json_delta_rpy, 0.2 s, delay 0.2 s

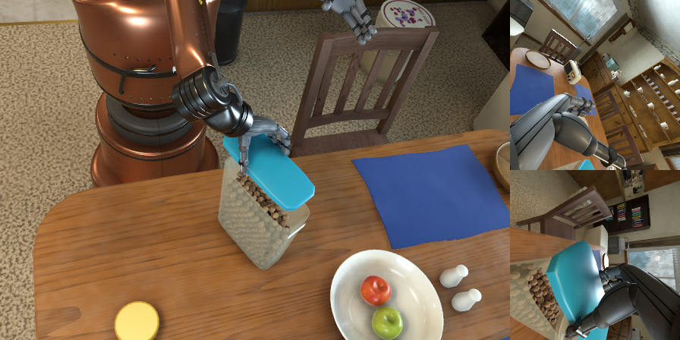R 621 127 1060, 40 19 -90, -43 90 0, 81, tips 12 -8 104, 17 89 104, 4 86 105, -11 81 102. L 518 270 1292, 96 -28 4, -28 -88 38, 81, tips 13 10 103, 18 -89 104, 3 -89 105, -11 -90 102. Camera 1055 -130 1747, -49 28 -82, 27 95 16

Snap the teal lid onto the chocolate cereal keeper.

{"right": {"position": {"x": 4.5, "y": 0.6, "z": -15.9}, "grip": 0.85}}
